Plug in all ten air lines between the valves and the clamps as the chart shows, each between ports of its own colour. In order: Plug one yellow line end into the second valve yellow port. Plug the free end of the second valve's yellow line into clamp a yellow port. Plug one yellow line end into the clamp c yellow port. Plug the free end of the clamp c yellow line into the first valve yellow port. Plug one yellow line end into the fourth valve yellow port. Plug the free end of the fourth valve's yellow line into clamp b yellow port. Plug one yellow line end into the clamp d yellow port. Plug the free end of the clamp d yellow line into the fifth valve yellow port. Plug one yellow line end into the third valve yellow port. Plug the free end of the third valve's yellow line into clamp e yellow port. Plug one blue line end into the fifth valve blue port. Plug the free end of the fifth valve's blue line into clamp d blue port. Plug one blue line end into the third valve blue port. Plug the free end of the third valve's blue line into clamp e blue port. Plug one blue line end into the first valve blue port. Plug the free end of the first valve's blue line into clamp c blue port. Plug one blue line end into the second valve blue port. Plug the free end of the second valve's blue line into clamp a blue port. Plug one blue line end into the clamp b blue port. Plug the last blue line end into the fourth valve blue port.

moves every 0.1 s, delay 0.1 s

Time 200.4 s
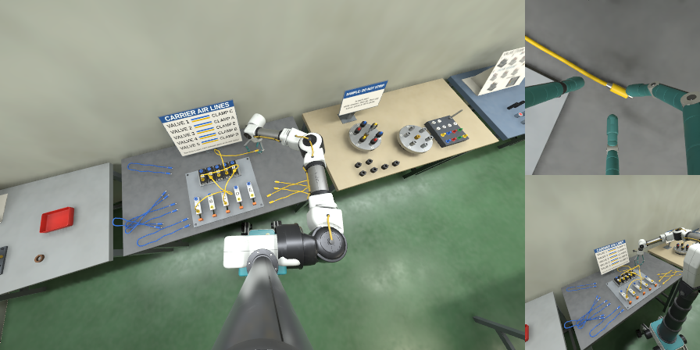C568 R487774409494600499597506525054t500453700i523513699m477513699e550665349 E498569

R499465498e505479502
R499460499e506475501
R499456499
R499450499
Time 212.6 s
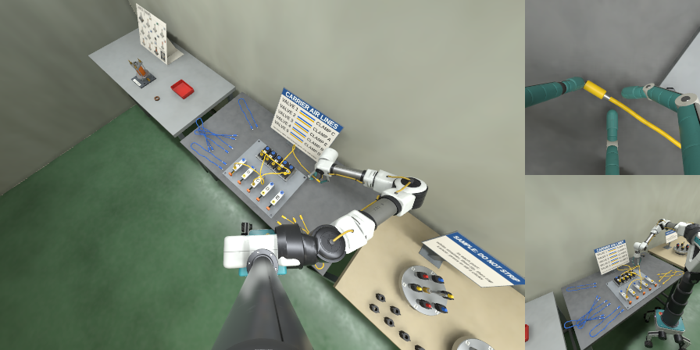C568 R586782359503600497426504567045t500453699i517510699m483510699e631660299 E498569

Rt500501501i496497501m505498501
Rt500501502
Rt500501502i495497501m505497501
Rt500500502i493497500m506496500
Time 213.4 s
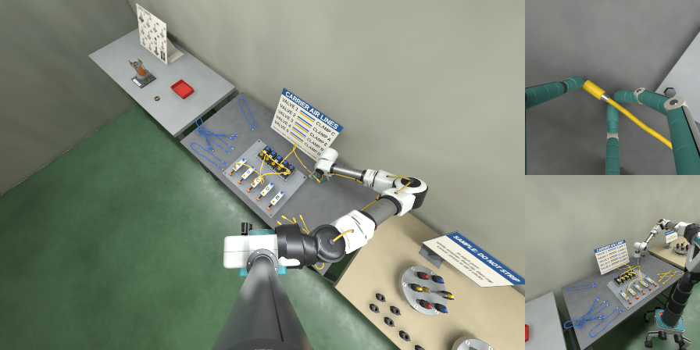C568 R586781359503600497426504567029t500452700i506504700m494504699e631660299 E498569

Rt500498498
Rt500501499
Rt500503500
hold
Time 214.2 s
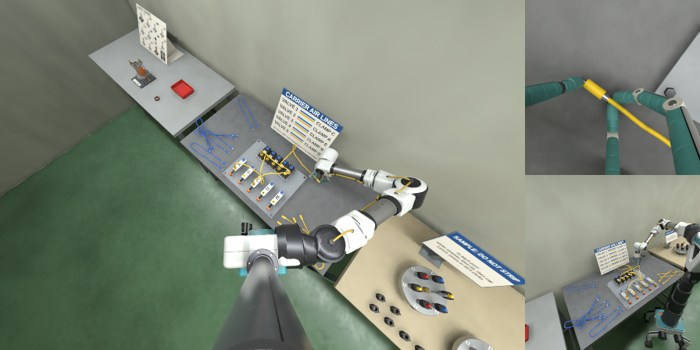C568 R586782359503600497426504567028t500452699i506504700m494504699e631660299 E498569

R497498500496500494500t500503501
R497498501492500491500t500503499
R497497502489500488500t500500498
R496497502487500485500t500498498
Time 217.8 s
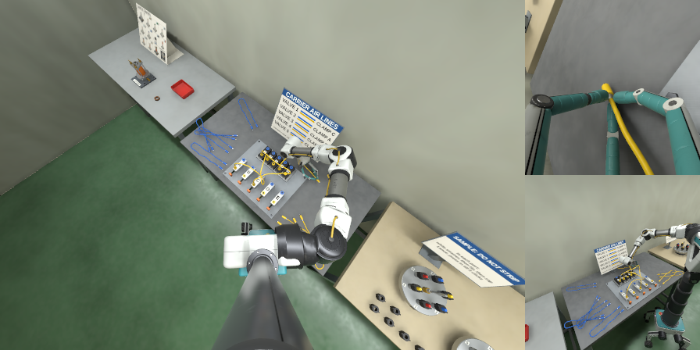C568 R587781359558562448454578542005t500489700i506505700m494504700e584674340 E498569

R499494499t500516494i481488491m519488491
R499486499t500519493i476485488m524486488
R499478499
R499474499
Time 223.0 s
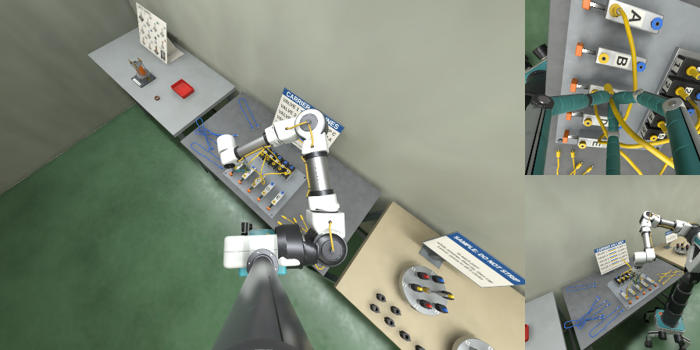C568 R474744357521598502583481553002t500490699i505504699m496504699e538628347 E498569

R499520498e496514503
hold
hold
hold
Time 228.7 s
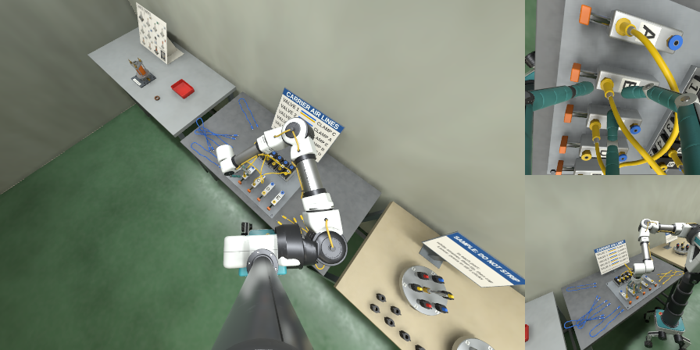C568 R470760359522597506582478553037t500464700i517510699m483510699e531638348 E498569

Rt500492499
hold
Rt500497500
R499494499
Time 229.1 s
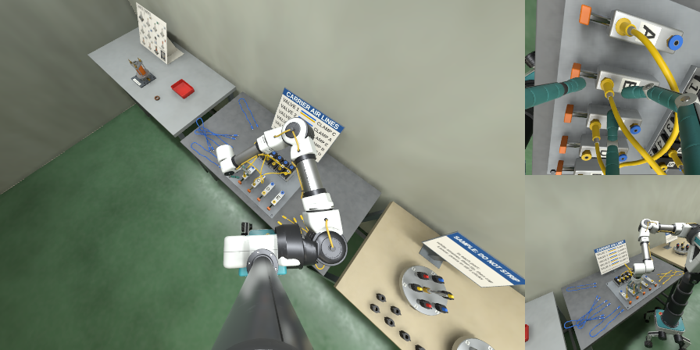C568 R470760359522597506582478553044t500454699i517510699m483510699e531638348 E498569

R499484499e502487498
R499473499
R499465499
R500460499
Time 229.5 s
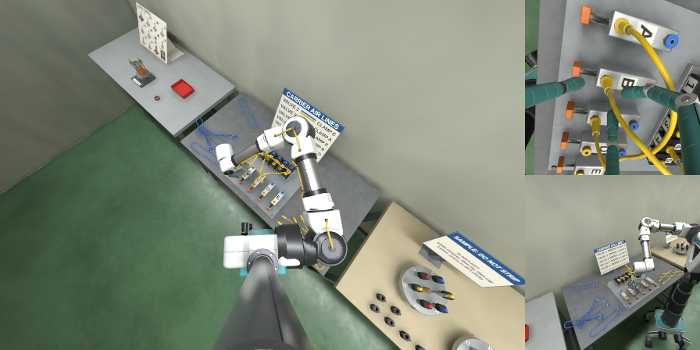C568 R470754359522597506582478553044t500453700i517510699m483510699e532633347 E498569

R499455499
R500451499
R499447499e510470493
R499445499e509469491
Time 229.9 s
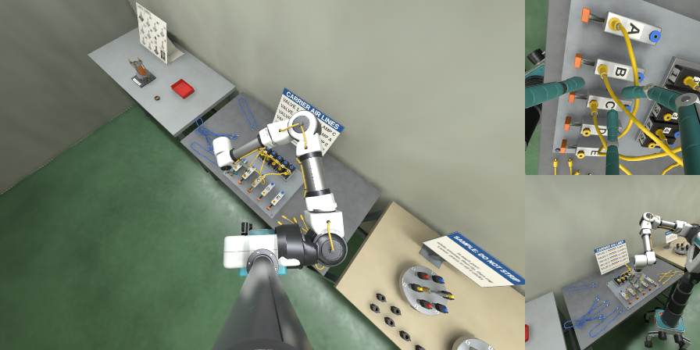C568 R470741359521598506582479553045t500453700i517510699m483510699e535626346 E498569

R499445499e509471491
R499450499e508477492
R499459499e506481493
R499471499
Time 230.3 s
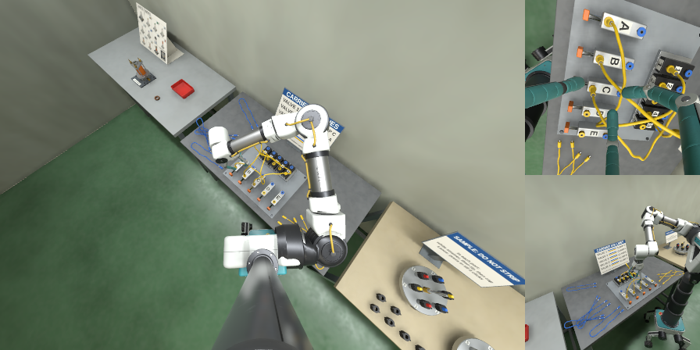C568 R470721359521598506582479553045t500453700i517510699m483510699e539614342 E498569

hold
hold
hold
hold
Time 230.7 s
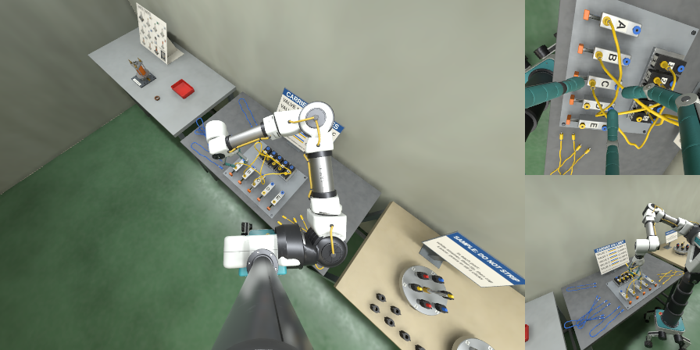C568 R470716359522597506582479553045t500453700i517510699m483510699e539612342 E498569

hold
hold
hold
R498500498
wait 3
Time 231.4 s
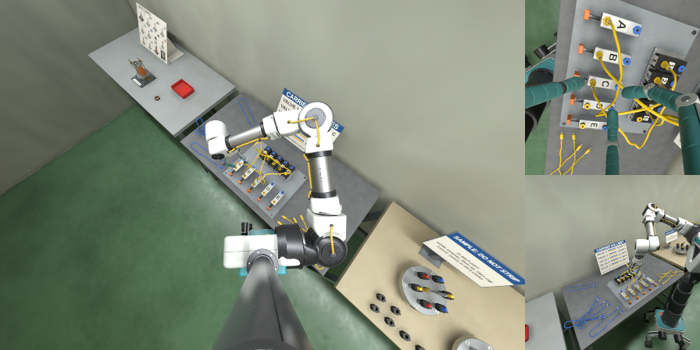C568 R470716359522597506582478553045t500453700i517510699m483510699e539612342 E498569

hold
B499501498
B497503492
B493507483
B489512473
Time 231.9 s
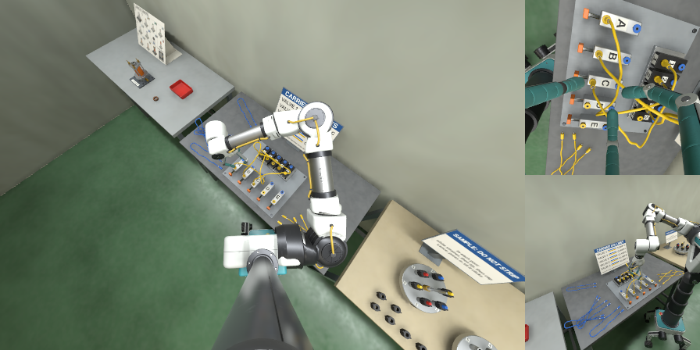C568 R469716358522597506582479553045t500453700i517510699m483510699e538612341 E498569

B486516463
B483519454
B479523446
B476526439
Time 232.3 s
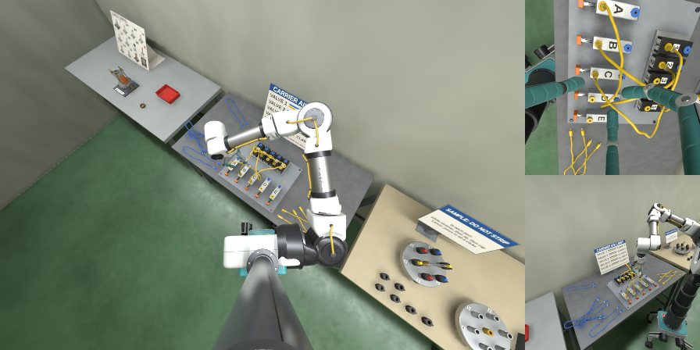C568 R468716358522597506582479553045t500453700i517510699m483510699e536612343 E498569

B475528432
B473531427
B471533423
B470534420
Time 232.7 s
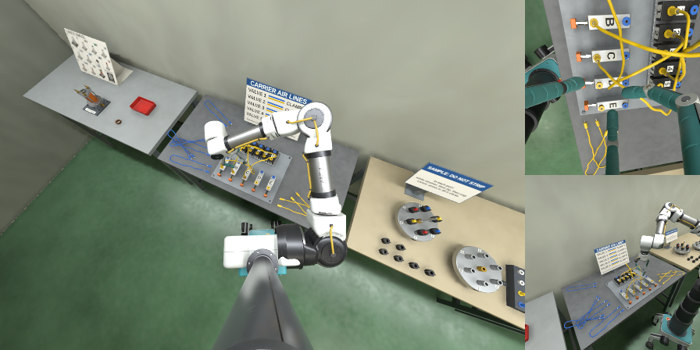C568 R468716358521597506582479553045t500453700i517510699m483510699e535612344 E498569

B470535417
R499499499 B470536416
B469536417
B470535418
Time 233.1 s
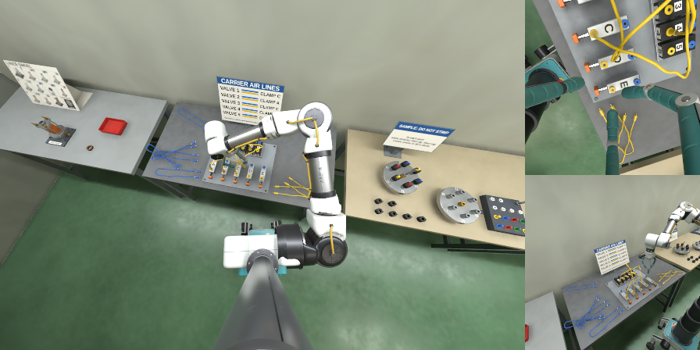C568 R469716359521597506582479553045t500453700i517510699m483510699e537612342 E498569

B471534421
B472533424
B473530429
B476527435
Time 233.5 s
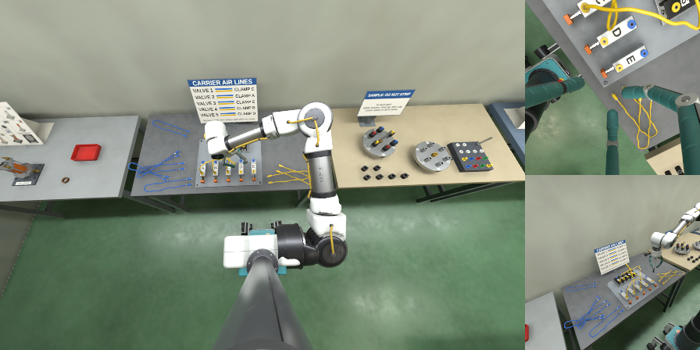C568 R469716359522597506582479553045t500453700i517510699m483510699e538612342 E498569

B478524442
B481521449
B484518458
B487514467
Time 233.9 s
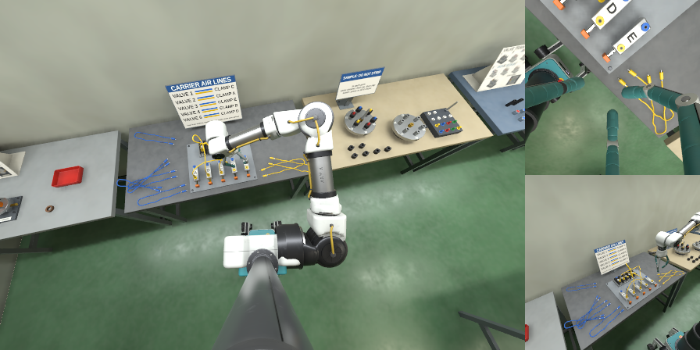C568 R470716359522597506582479553045t500453700i517510699m483510699e539612344 E498569

B491510476
B495506486
hold
hold
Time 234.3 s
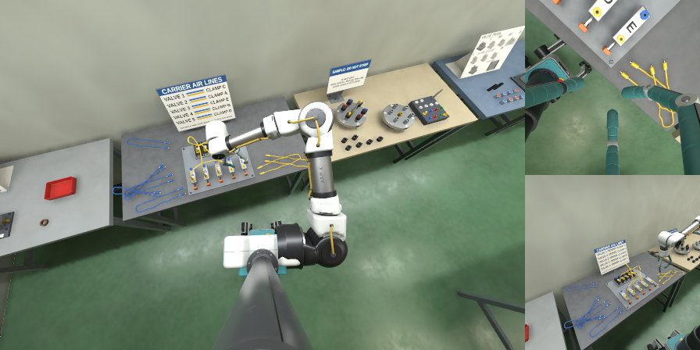C568 R470716359522597506582478553045t500453700i517510699m483510699e540612342 E498569

hold
hold
hold
hold
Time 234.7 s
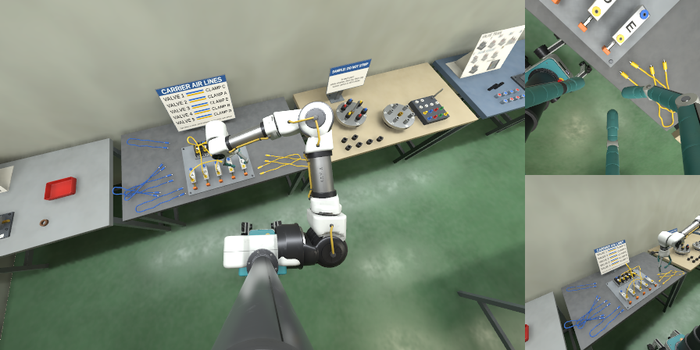C568 R470716359522597506582479553045t500453700i517510699m483510699e539612342 E498569

R506500505499501503500
R514500513497502507500
R527501523495503512500
R536502530493504516500
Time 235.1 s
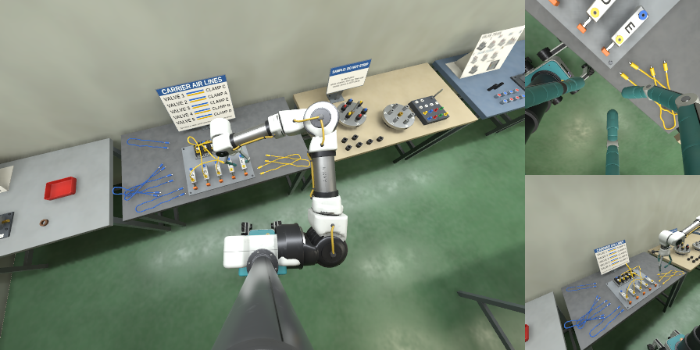C568 R474716363515599503584486552045t500453700i517510699m483510699e549614343 E498569

R542503535492505519500
R545505538492505520500
R544512537492505520500e570533494
R540522534493505519500e559537493
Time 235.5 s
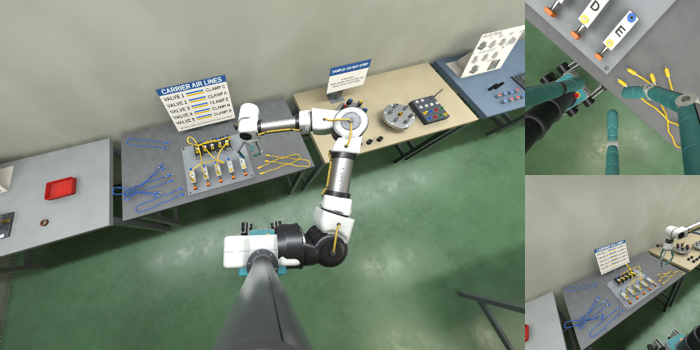C568 R485718373495600494587507548045t500453700i517510699m483510699e568620343 E498569

R530533526495504515500e542536495
R519541517497503510500
R509544509
R502545503500501502500
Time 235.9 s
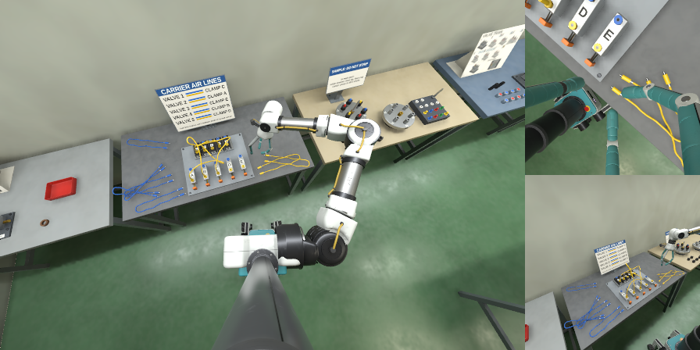C568 R494731382477597488587526543045t500453700i517510699m483510699e583635342 E498569

R499545500
R499545498e496524505
R499545499e494523505
R499545499
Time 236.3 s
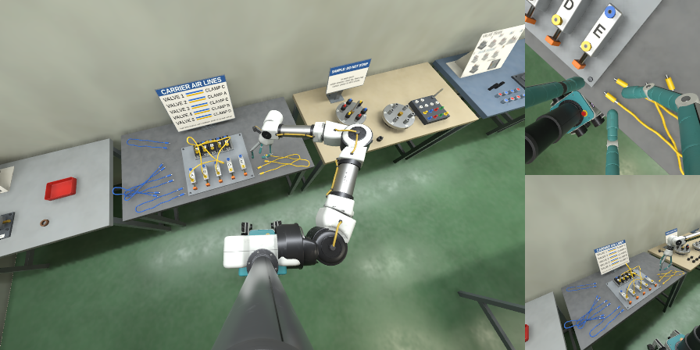C568 R494747382477596488587526543045t500453700i517510699m483510699e582644343 E498569

R499545499
R500545498
R500545498
R499544498e491526503
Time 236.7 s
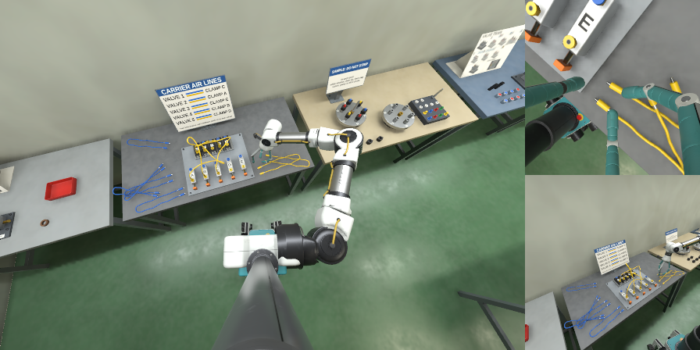C568 R494762382477596488587526542045t500453700i517510699m483510699e581651344 E498569

R499539499e490522503
R499531499
R499518499
hold
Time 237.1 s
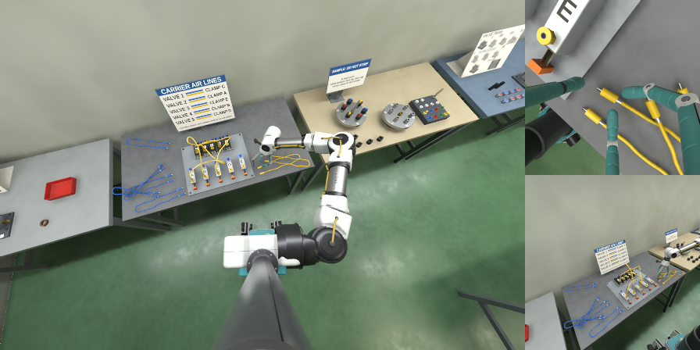C568 R494774382476596488587526543045t500453700i517510699m483510699e578658345 E498569

R500502499
hold
hold
hold
hold
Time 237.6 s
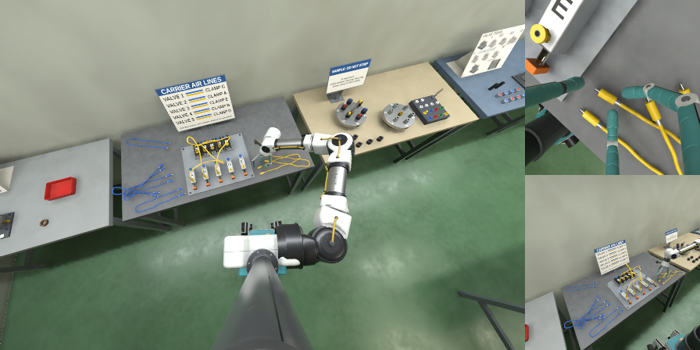C568 R494776382476596489587526543045t500453700i517510699m483510699e577659345 E498569

R499498499
hold
R500498500
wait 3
Ri496498500m503498500
hold
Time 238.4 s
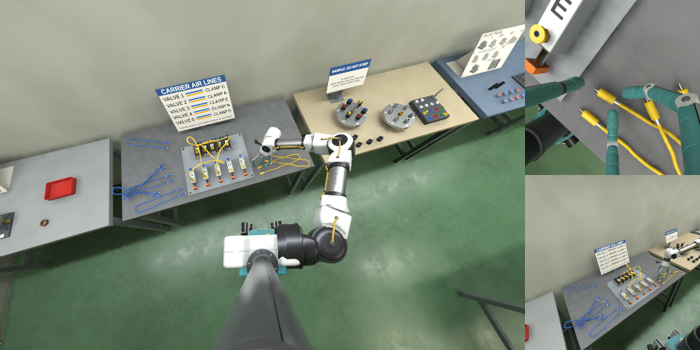C568 R495775382476596489587526543045t500453700i517510699m483510699e577659345 E498569

Rm503498500
Ri499499500
hold
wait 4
R503503497500498500500
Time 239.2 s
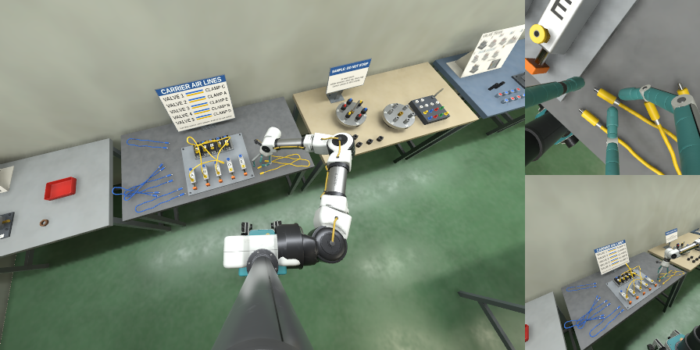C568 R495775382476596489587526543039t500453700i514508699m487508699e577659345 E498569

R508508496500496500500
R509511496499496500500
R507512497500497500500
R502511498
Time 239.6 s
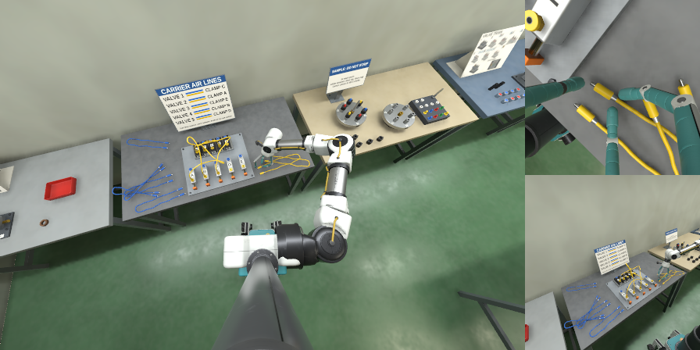C568 R497779382477596487585527546039t500453700i514508699m487508699e578661345 E498569

R500510498500499500500
R499506499
hold
hold
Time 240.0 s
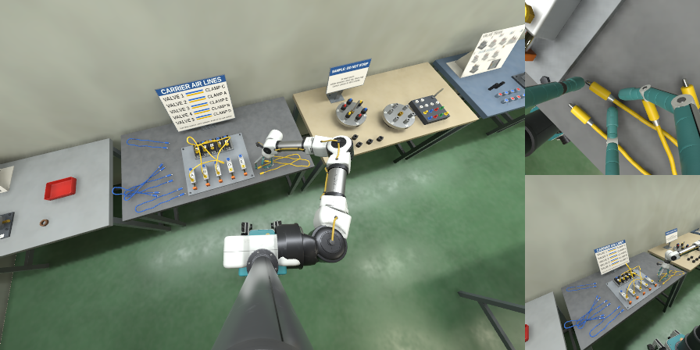C568 R498782381477596487584527547039t500453700i513508699m487507699e578663345 E498569

R499500498i500500501
Rm500502500
Ri494497500m508497499
Rm507498500
Ri493498500m506497500
Ri492498500m507495499
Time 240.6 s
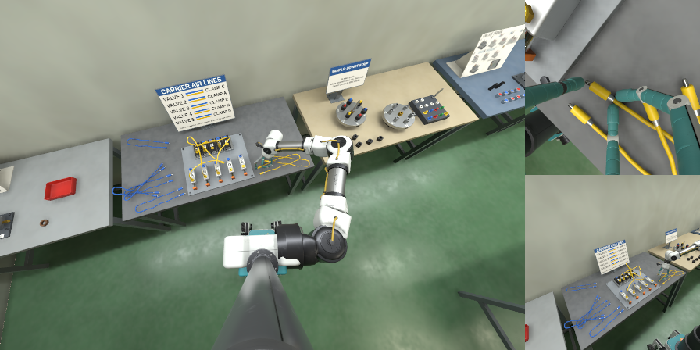C568 R498782381477596487584527547032t500453700i509505699m492506699e578663345 E498569

Ri491497498m508494497
Ri488496496m508495498
Ri487498496m506498498
Ri486499495m505499498
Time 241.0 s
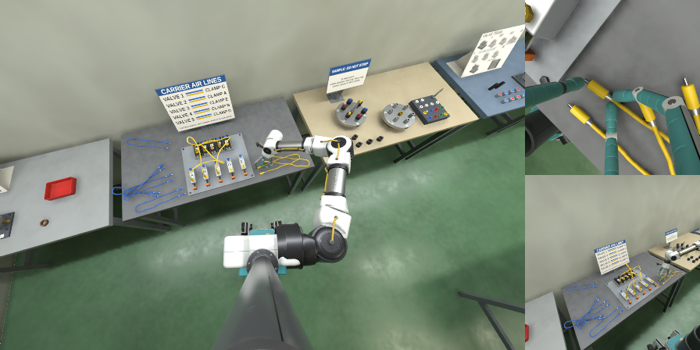C568 R498782381477596487584527547029t500453700i507502700m492502700e578663345 E498569

Ri485501495
Ri486502495
Ri486502495
hold
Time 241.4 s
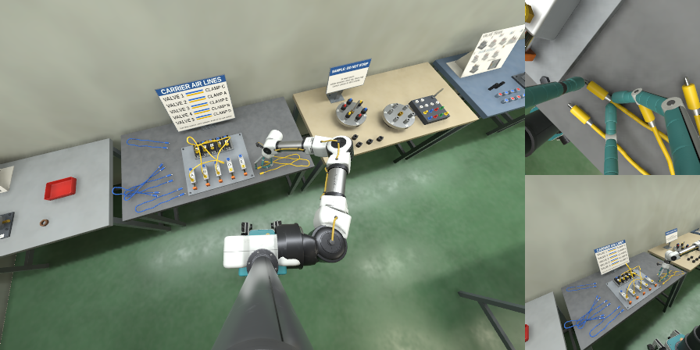C568 R498782381477596487584527547029t500453700i505503700m490503699e578663345 E498569

hold
R500491499i487501495m511498497
R500482500m512499497
R499474500i487500495m511498497
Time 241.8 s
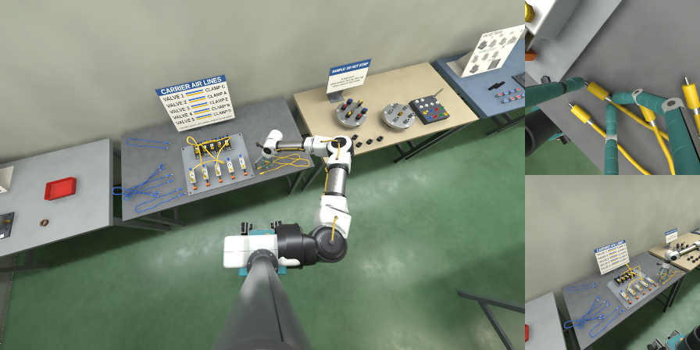C568 R498780381477596487584527546029t500453700i505504700m491504699e579662344 E498569

R499472500i487499495m508497498e506483499
R499473503500502500500i487498495m507497498
R499476510501506500500
R498483518500511500500i488497495
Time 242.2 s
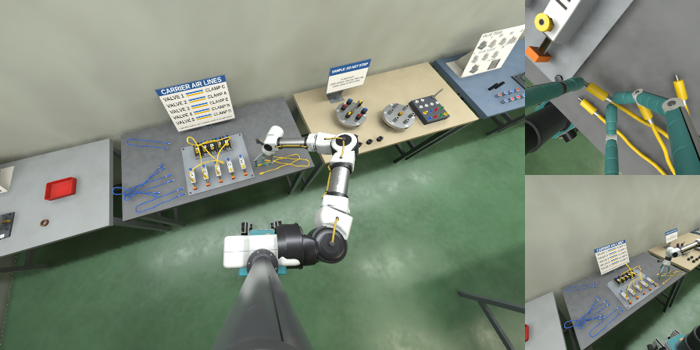C568 R498771383476596488585527544030t500453700i505503700m490504700e581657344 E498569

R498490527500515500500
R497495533500519500500m507498498
R498499536500521500500i489497495e488504504
R498499537500522500500e485503505
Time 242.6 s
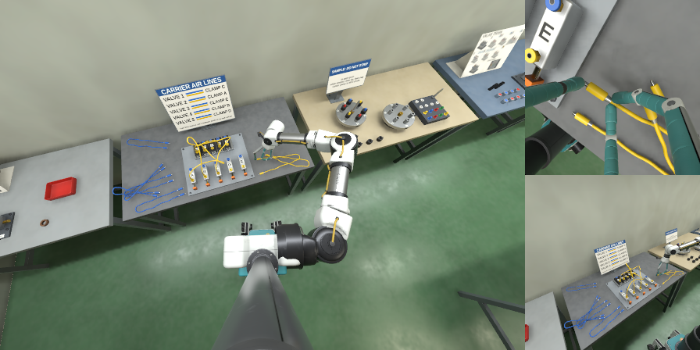C568 R497769394474596493593527526029t500453700i505503699m490504700e578657345 E498569

R497499537501522499500
R497498538501521499500i488497495
R497499537501521499500i488498495
R497498537501522500500
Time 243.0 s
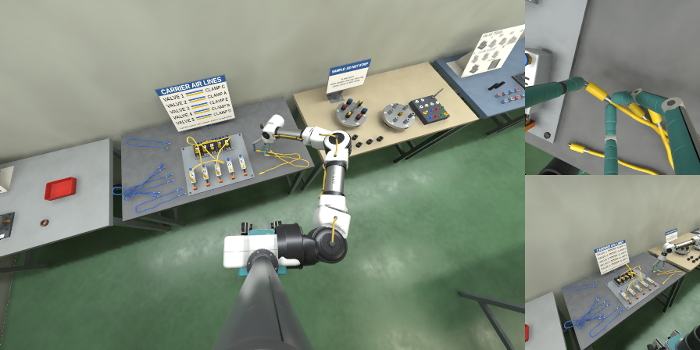C568 R496769408474596499596526501029t500453700i505502699m490503699e572658347 E498569

R497499536501521500500
R497500534501520500500
R497504528500516500500e477509503
R498510519500511499500i488499495
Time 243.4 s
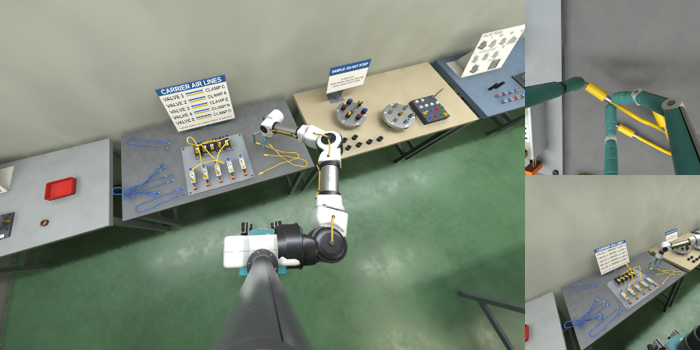C568 R496769420474596506594527479029t500453700i504502699m490503700e565661348 E498569

R499516510501506499500
R499519503
R500520500501501500500i488499495
R499520499
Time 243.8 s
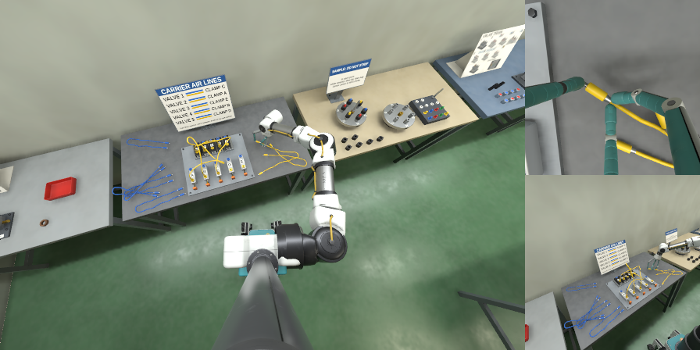C568 R496776423475597507593526474029t500453700i504502699m490503700e560665348 E498569

R499519499
R499513499
hold
hold
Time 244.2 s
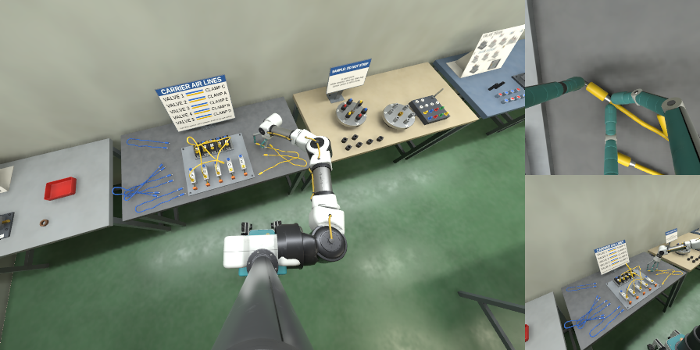C568 R496781423475596507593526474029t500453700i504502699m489503700e559669348 E498569

Ri487499495
hold
Ri503506499m495505500
hold
Ri504503499m495505500
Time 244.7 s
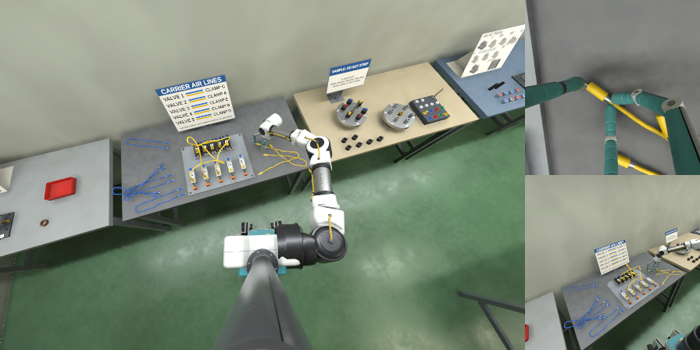C568 R496781423475596507593526474030t500453700i504503698m488505700e559669348 E498569

Ri509502501
Ri510503502
hold
hold
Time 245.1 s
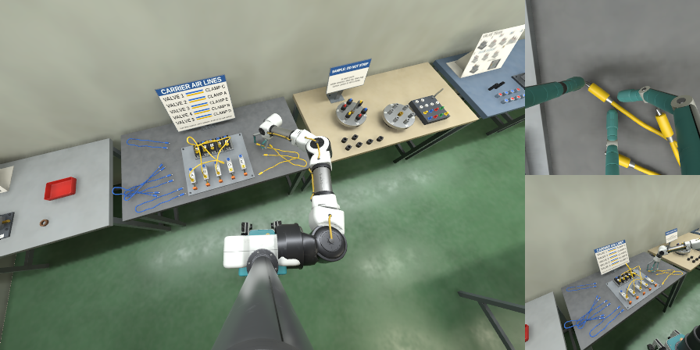C568 R496781423475596507593526474042t500453700i513508699m483509700e559669348 E498569

hold
Ri501500500
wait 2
R499492498
R499486497500500499500
R499482493499500496500
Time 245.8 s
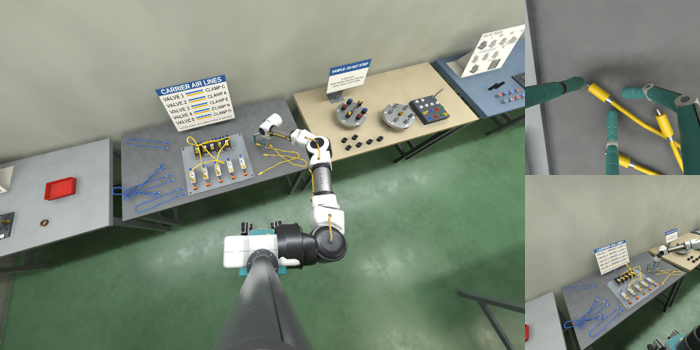C568 R496780423475596507593526474045t500453700i517510700m483509700e559668348 E498569

R499485488498500493500
R498489483497500490500e488484504
R498492482497500488500
R498493482497500488500
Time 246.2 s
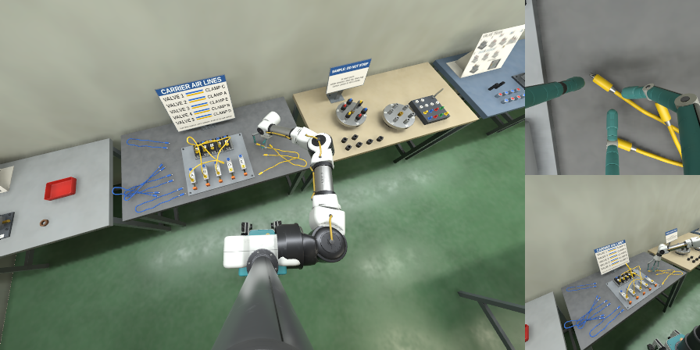C568 R496776420481598506594520473045t500453700i517510700m483509700e559664349 E498569

R498494484497500489500
R499496489
hold
hold
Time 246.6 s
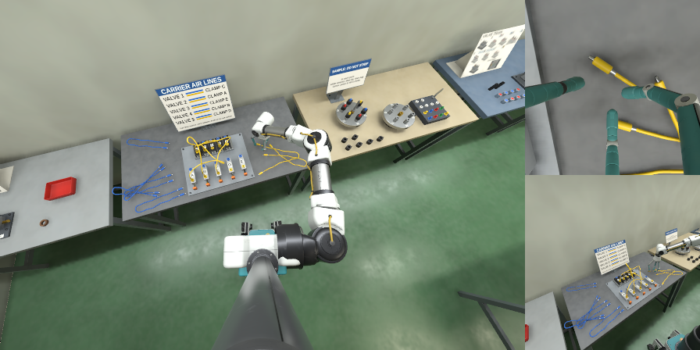C568 R497775415493600502596507473045t500453700i517510700m483509700e554660350 E498569

hold
hold
R499490498
R499480498
R499469499
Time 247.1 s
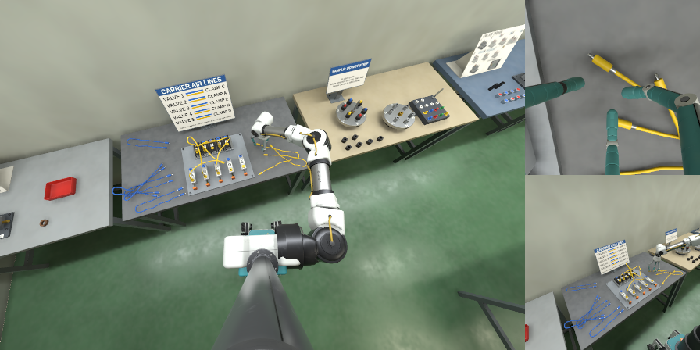C568 R497773414494600502596506473045t500453700i517510700m483509700e555658350 E498569

R499465498
R499459499e506476500
R499456499e505475500
R499450499e506472499
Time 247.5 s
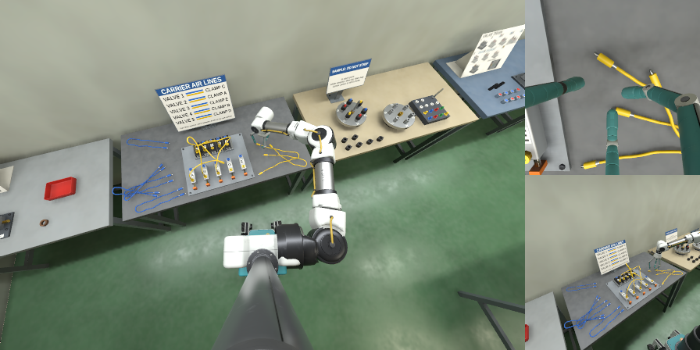C568 R497762414494600502596506473045t500453700i517510700m483509700e558650350 E498569

R499448498e506472498
R499447499
R499449499
R499457498
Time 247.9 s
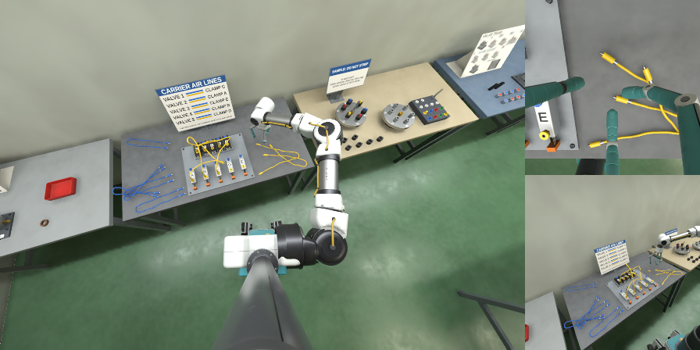C568 R497746415494600502596507473045t500453700i517510700m483509700e560642349 E498569

R498466499
R499479498
R499490499
hold
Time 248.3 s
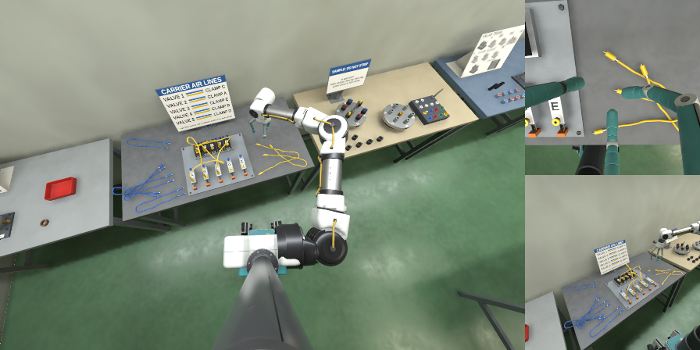C568 R497734415494600502596506473045t500453700i517510700m483509700e562635348 E498569

hold
hold
hold
B500504497
